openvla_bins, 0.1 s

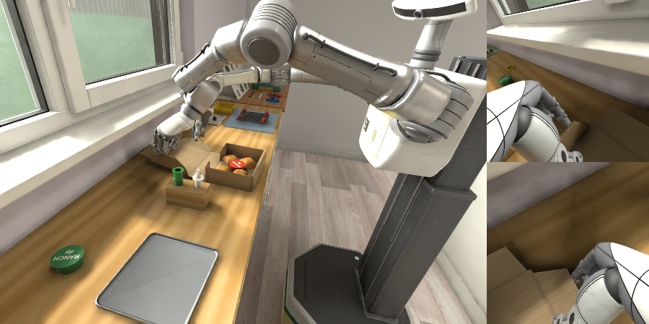R -203 -94 1035, -13 97 -22, -33 17 93, 23, tips 14 24 134, 16 79 136, 7 47 81, -11 43 71. L -264 -42 838, -30 71 64, 63 -36 69, 22, tips 14 -24 134, 17 -78 135, 6 -47 80, -11 -43 71. Base. Camera 468, 7 -87 -48

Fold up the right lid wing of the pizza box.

128 128 128 128 128 128 55 128 128 128 128 128 128 128 128 128 128 128 128 128 128 130 129 140 133 54 128 128 128 128 128 128 128 128 128 128 128 128 128 128 128
